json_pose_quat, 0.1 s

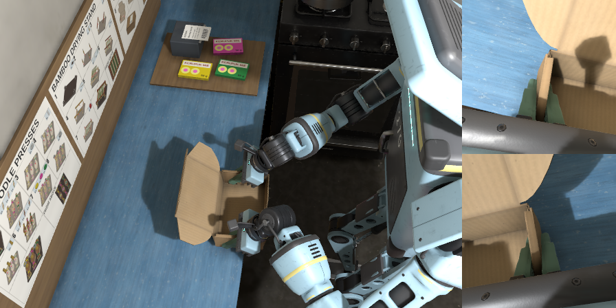R 491 -48 849, 61 4 -79, 7 -100 0, 9. L 477 161 849, 62 5 -79, 7 -100 0, 9. Base. Camera 372 657 2048, 10 -55 -83, -99 -16 -1
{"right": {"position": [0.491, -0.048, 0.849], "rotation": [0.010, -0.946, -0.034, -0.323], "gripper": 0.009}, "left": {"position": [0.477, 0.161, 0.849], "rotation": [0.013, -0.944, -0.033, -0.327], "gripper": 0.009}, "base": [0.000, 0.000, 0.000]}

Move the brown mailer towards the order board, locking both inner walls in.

{"right": {"position": [0.491, -0.049, 0.849], "rotation": [0.011, -0.945, -0.036, -0.324], "gripper": 0.000}, "left": {"position": [0.477, 0.162, 0.849], "rotation": [0.016, -0.945, -0.033, -0.326], "gripper": 0.000}, "base": [0.003, -0.003, 0.000]}
